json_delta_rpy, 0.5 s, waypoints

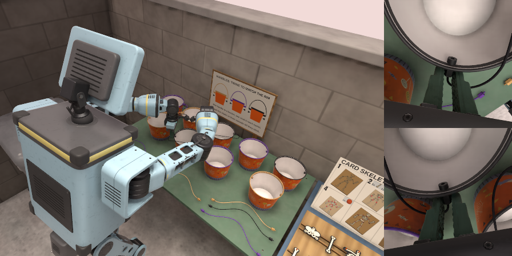R 630 -195 125, 1 -3 -100, 92 38 0, 12. L 555 -10 124, -2 0 -100, -92 -39 2, 12. Base. Camera -306 -652 1081, 66 39 -64, 54 -84 5

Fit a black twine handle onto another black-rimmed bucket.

{"right": {"position": {"x": -1.6, "y": 3.8, "z": -0.1}, "rotation": {"roll": 0.4, "pitch": -0.1, "yaw": 0.4}, "grip": 0.00}, "left": {"position": {"x": 0.1, "y": -2.5, "z": -0.3}, "rotation": {"roll": -0.6, "pitch": -0.2, "yaw": 0.1}, "grip": 0.00}}
